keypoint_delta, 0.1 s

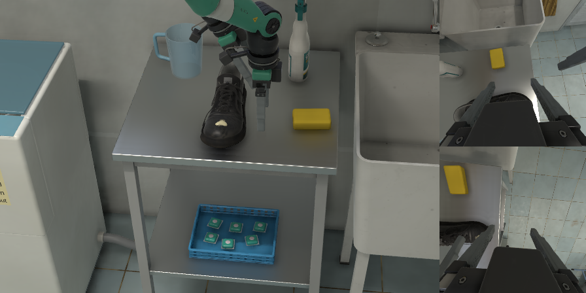R 64 1007 1337, 0 100 0, -13 0 -99, 80. L 51 1005 1500, 48 88 -6, -13 0 -99, 80. Base. Camera 1989, -2 64 77, 100 3 0

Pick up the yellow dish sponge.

R500500500499500499499500499 L500500500499500499499500499 B552498500
